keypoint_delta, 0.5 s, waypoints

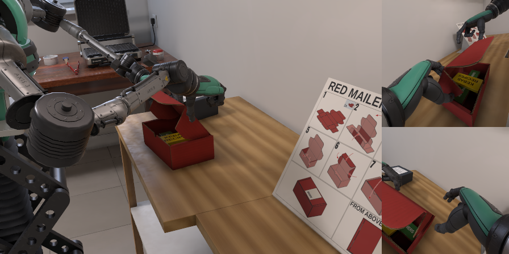R 8 378 1093, 2 91 42, 75 -29 59, 74, tips 15 2 124, 24 91 125, 6 91 125, -10 40 66, -21 39 59. L -107 434 1283, 23 82 -53, -91 38 18, 56, tips 15 -13 125, 24 -86 126, 6 -81 125, -10 -40 65, -21 -39 59. Base. Camera 543, -3 36 93, 100 8 0

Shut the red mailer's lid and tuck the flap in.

R471447564493503451526532428t500500500i500501500m500500500r500500500l500500500 L500501499514493498485506504t500496500i500503500m500502499r500499495l500499497 B500500500
